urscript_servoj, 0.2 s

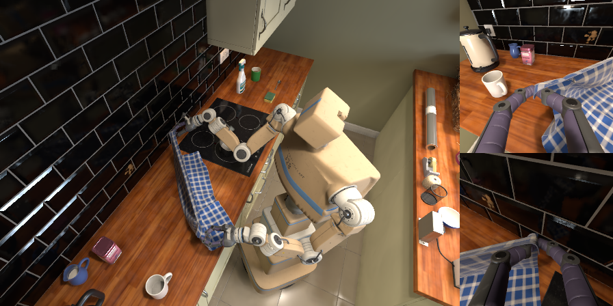R joints 42 -5 48 103 -3 -78 54, 558 -527 1138, 84 -22 -50, -26 -97 0, 0, tips 0 -4 146, 0 6 147. L joints 21 3 -15 108 -23 -53 113, 563 97 1111, 85 -40 -34, -42 -91 0, 0, tips 0 4 146, 0 -6 147. Torso joints 614. Camera 625 515 2165, -24 -60 -77, -94 34 3
servoj([0.7413, -0.0891, 0.8411, 1.7918, -0.0606, -1.3607, 0.9476]) # right
rq_move(255) # right
set_thumb([0.000, -0.004, 0.146]) # right
set_index([0.000, 0.006, 0.147]) # right
servoj([0.3586, 0.0570, -0.2654, 1.8784, -0.4061, -0.9203, 1.9647]) # left
rq_move(255) # left
set_thumb([0.000, 0.004, 0.146]) # left
set_index([0.000, -0.006, 0.147]) # left
set_torso([0.614])

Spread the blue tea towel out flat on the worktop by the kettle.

servoj([0.7546, -0.0810, 0.8152, 1.8035, 0.0098, -1.3853, 0.9024]) # right
set_thumb([0.000, 0.020, 0.130]) # right
set_index([0.000, -0.032, 0.120]) # right
servoj([0.3533, -0.0219, -0.1876, 1.8910, -0.4485, -0.9621, 1.9001]) # left
set_thumb([0.000, -0.021, 0.130]) # left
set_index([0.000, 0.032, 0.120]) # left
set_torso([0.590])
